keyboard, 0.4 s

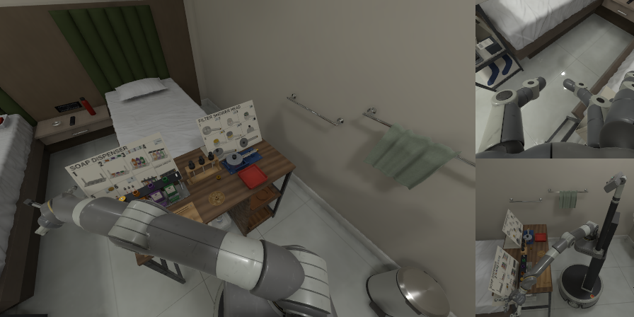R -783 697 299, -74 65 17, 22 0 98, 33, tips 0 -29 175, 30 125 157, 0 27 178, -30 121 160. Base. Camera 823, 0 74 68, 100 0 0

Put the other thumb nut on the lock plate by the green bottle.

> d32 w22 ring 0 1 -1
